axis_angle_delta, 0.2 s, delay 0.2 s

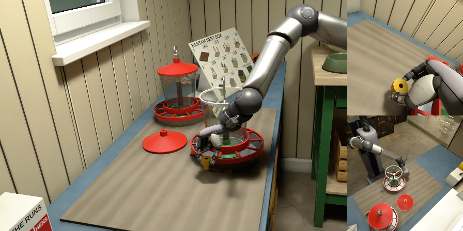R 560 139 80, 10 33 -94, 97 -26 1, 14, tips 13 20 104, 13 55 105, 6 38 53, -8 35 47. Base. Camera 333 934 569, 33 -86 -39, -94 -32 -10

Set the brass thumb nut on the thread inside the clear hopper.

position: -0.1 0.0 4.9; rotation: 0.43 -0.86 0.27 0.1; gripper: 0.0; thumb: 0.2 2.1 -0.6; index: 0.4 -2.0 -0.8; middle: 0.0 0.0 0.0; ring: 0.0 0.1 -0.1
base: 0.0 0.0 0.0
